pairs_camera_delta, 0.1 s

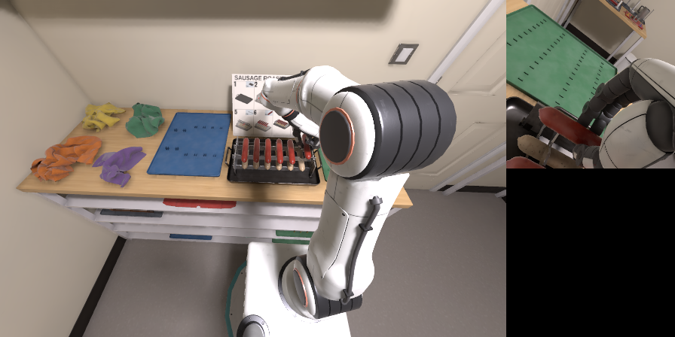R 231 -102 762, 11 60 79, 99 -3 -12, 21, tips 21 45 176, 33 87 178, 9 87 178, -14 60 80, -31 60 72. Base. Head 3 53. Camera 1535, 0 -60 -80

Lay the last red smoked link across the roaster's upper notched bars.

position x=-10 y=+2 z=+3 rotation rx=-0.3 ry=-0.6 rz=+0.4 grip=-15 thumb thumb_x=+1 thumb_y=+11 thumb_z=-3 index index_x=-1 index_y=-5 index_z=-1 middle middle_x=+0 middle_y=-6 middle_z=-3 ring ring_x=+0 ring_y=+0 ring_z=+0 little little_x=+1 little_y=+0 little_z=+0 | base forward=+0 left=+0 turn_left=+0.0
